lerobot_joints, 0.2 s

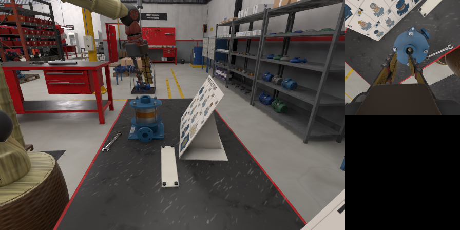R joints -30 -1 20 86 0 63 75, 531 294 259, 17 10 -98, -68 -70 -20, 35. Torso joints 48. Camera 552 -614 435, 11 93 -36, 99 -12 1
{"j1.pos": -30.3, "j2.pos": -1.2, "j3.pos": 20.4, "j4.pos": 85.7, "j5.pos": 0.2, "j6.pos": 63.1, "j7.pos": 74.6, "grip.pos": 26, "t1.pos": 48.1}

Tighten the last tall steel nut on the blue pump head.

{"j1.pos": -30.8, "j2.pos": -15.1, "j3.pos": 22.9, "j4.pos": 97.5, "j5.pos": -0.3, "j6.pos": 52.5, "j7.pos": 75.2, "grip.pos": 57, "t1.pos": 48.0}
